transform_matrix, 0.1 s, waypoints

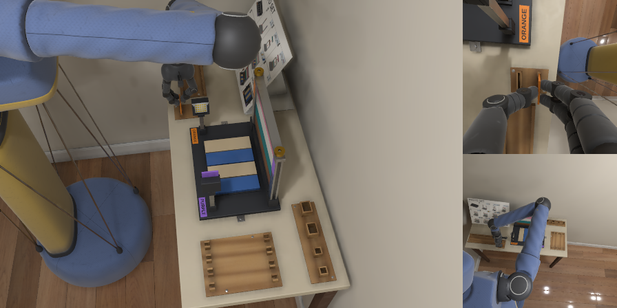R 511 -3 939, -6 0 -100, -99 8 6, 0, tips 0 -13 176, 15 8 177, -15 9 178. Base. Camera 455 -1075 2066, 13 57 -81, 97 -22 0
matrix: -0.082 -0.995 -0.059 0.511 -0.997 0.082 0.002 -0.003 0.003 0.059 -0.998 0.939; gripper: 0.000; thumb: 0.000 -0.013 0.176; index: 0.015 0.008 0.177; middle: -0.015 0.009 0.178
base: 0.000 0.000 0.000

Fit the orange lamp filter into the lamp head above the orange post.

matrix: -0.263 -0.965 -0.020 0.514 -0.965 0.262 0.013 -0.011 -0.007 0.023 -1.000 0.992; thumb: 0.000 -0.002 0.171; index: 0.015 -0.002 0.173; middle: -0.015 0.001 0.174
